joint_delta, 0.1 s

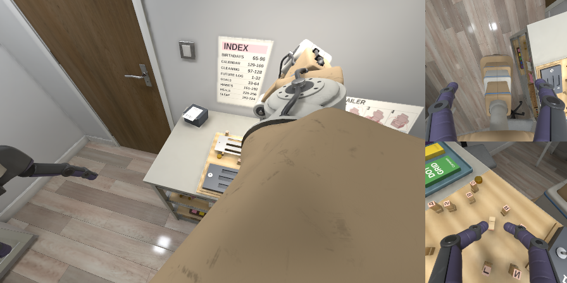R joints 62 86 -131 87 -57 23 26, -45 -517 91, -55 36 -75, 52 85 3, 25, tips 0 -21 146, 0 20 147. L joints 132 -12 -109 80 -69 45 -87, 347 -2 408, 0 0 -100, 0 -100 0, 126, tips 0 75 146, 0 -74 147. Torso joints 653. Base. Head -60 50. Camera 53 -71 698, 32 -56 -77, -87 -50 0

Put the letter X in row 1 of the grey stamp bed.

R391471567437501557501500t500500500i500500500 L500501500501500500500500 B500500500 E501500
